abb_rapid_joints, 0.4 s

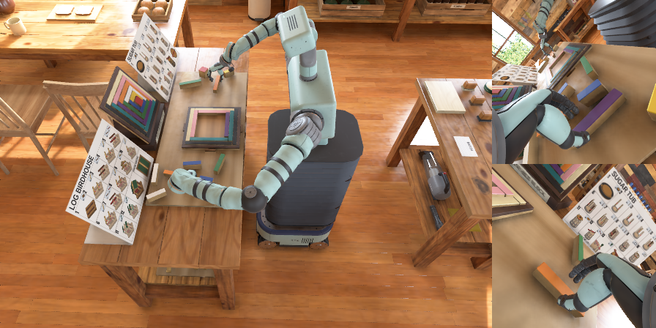R joints 17 87 -25 118 64 -59 70, 461 -398 855, 0 0 -100, 100 -9 0, 34, tips 13 16 105, 18 62 105, 4 62 105. L joints 59 70 -57 85 140 -77 -53, 504 281 857, 0 0 -100, 0 100 0, 35, tips 13 -16 104, 18 -63 105, 3 -63 105. Torso joints 219. Base. Camera 256 1052 2048, 2 -60 -80, -100 -3 -1
T_ROB_R: MoveAbsJ [17.4,87.2,-25.3,117.7,64.4,-58.7,70.3], vmax, fine, tool0;
T_ROB_R: g_MoveTo 33.9;
T_ROB_R: Set_thumb [13.1,15.9,104.7];
T_ROB_R: Set_index [17.7,62.5,105.1];
T_ROB_R: Set_middle [3.7,62.3,105.2];
T_ROB_L: MoveAbsJ [59.1,70.0,-57.5,85.0,140.3,-76.9,-52.6], vmax, fine, tool0;
T_ROB_L: g_MoveTo 34.6;
T_ROB_L: Set_thumb [12.6,-15.9,104.1];
T_ROB_L: Set_index [17.6,-63.1,105.5];
T_ROB_L: Set_middle [2.9,-63.2,104.7];
Set_torso [218.7];
Set_base [0.0,0.0,0.0];

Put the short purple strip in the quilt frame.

T_ROB_R: MoveAbsJ [17.5,87.1,-25.3,117.6,64.5,-58.7,70.3], vmax, fine, tool0;
T_ROB_R: Set_thumb [13.2,15.3,104.7];
T_ROB_R: Set_middle [3.7,61.7,105.2];
T_ROB_L: MoveAbsJ [58.8,69.3,-57.6,84.6,139.7,-76.8,-52.9], vmax, fine, tool0;
T_ROB_L: g_MoveTo 34.1;
T_ROB_L: Set_thumb [12.6,-16.8,104.6];
T_ROB_L: Set_index [17.6,-61.5,105.5];
T_ROB_L: Set_middle [3.4,-62.2,105.2];
Set_base [0.2,0.1,0.0];
